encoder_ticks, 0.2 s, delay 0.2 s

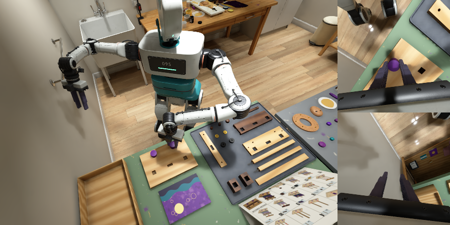R joints 115 98 -99 117 88 -87 19, 396 -471 201, 34 0 -94, 0 100 0, 40. L joints 89 28 -101 102 87 -79 69, 432 91 47, 0 0 -100, 9 100 0, 35. Torso joints 327. Base. Camera 794 247 906, -54 -23 -81, -28 96 -8
3359,3161,927,3379,3048,1054,2268,40,3062,2367,899,3208,3036,1150,2837,35,327,0,0,2048

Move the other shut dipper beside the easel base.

3359,3160,927,3379,3048,1054,2268,40,3056,2365,896,3205,3029,1155,2837,45,327,0,0,2048
